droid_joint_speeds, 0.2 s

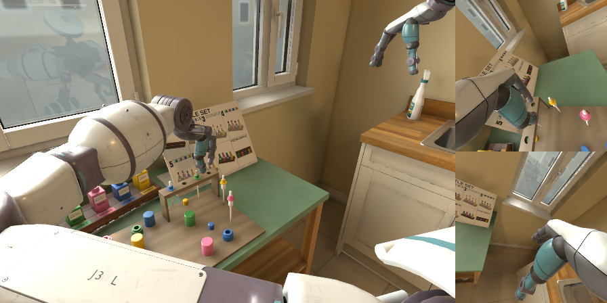R joints 128 52 -54 104 -105 105 -136, 706 -281 1320, 0 0 -100, 100 0 0, 119, tips 21 -14 152, 30 130 154, 6 130 155. L joints 130 66 -95 105 92 -52 3, 761 298 1032, 5 -3 -100, -81 59 -5, 15, tips 22 -33 153, 23 -83 155, 9 -54 93. Torso joints 392. Base. Camera 36 400 1455, 86 -21 -46, -24 -97 -2

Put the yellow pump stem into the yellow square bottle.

[-0.03, 0.01, -0.01, 0.02, 0.00, -0.02, 0.01, 0.00, 0.000, 0.000, 0.000, 0.000, 0.000, 0.000, 0.000, 0.000, 0.000, 0.02, -0.11, -0.12, 0.19, -0.33, 0.11, 0.52, 0.87, 0.000, 0.000, 0.000, 0.000, 0.000, 0.000, 0.000, 0.000, 0.000, 0.014, 0.000, 0.000, 0.00]
